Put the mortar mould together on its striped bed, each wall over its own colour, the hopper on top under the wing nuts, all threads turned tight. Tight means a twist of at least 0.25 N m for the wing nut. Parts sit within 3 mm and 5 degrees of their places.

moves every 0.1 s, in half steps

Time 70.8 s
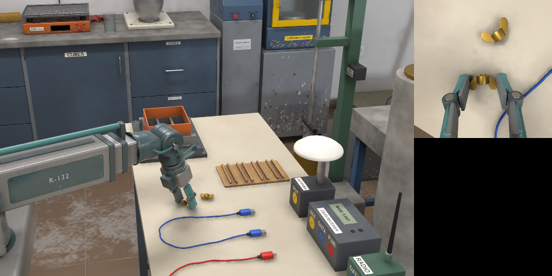C525 R483692561520595524576500435039e452636532

hold
hold
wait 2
R498468504499498498500
R497438514498494497500
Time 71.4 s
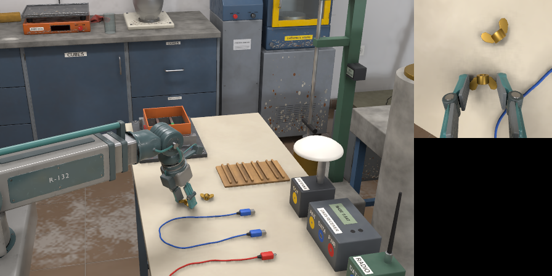C525 R483690562520595524577500436039e452636532

R490414548493482486500
R481412586486466473500
R473426623478452462500
R467444646472444456500
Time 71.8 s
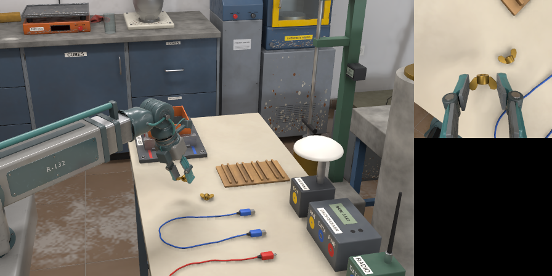C525 R480676575530593520586483451039e447625543

R466456659467440452500
R464464663463438453500
R464466663461440454500
R464466663458440456500
